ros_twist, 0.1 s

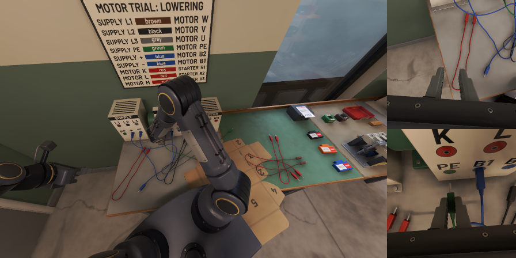R 530 -120 69, 44 -20 -88, -40 -91 1, 11. L 428 229 245, 33 -33 -88, -69 -72 1, 24. Base. Head -31 52. Camera 38 -38 749, 53 -33 -78, -52 -85 0

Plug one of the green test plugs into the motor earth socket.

right_twist: {linear: {x: 0.012, y: -0.011, z: 0.005}, angular: {x: 0.00, y: 0.00, z: 0.00}}
right_gripper: {position: 0.000}
left_twist: {linear: {x: 0.000, y: 0.000, z: 0.000}, angular: {x: 0.00, y: 0.00, z: 0.00}}
left_gripper: {position: 0.024}
cmd_vel: {linear: {x: 0.000, y: 0.000}, angular: {z: 0.00}}
head: {pan: 0.00, tilt: 0.00}
